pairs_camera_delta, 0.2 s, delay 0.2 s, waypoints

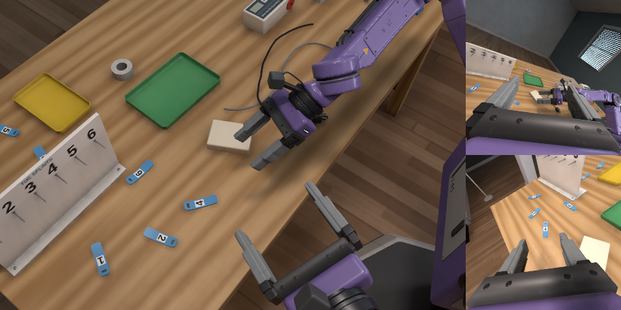R 34 -11 883, -72 62 31, -40 -73 54, 64. L 58 78 574, -45 -68 58, 82 -57 -4, 94. Base. Camera 1669, 0 -53 -85

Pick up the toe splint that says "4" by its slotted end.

R: position x=-45 y=+35 z=+12 rotation rx=+3.5 ry=+5.4 rz=+1.9 grip=-1 | L: position x=+0 y=+0 z=+0 rotation rx=+0.0 ry=+0.0 rz=+0.1 | base forward=+0 left=+0 turn_left=+0.0
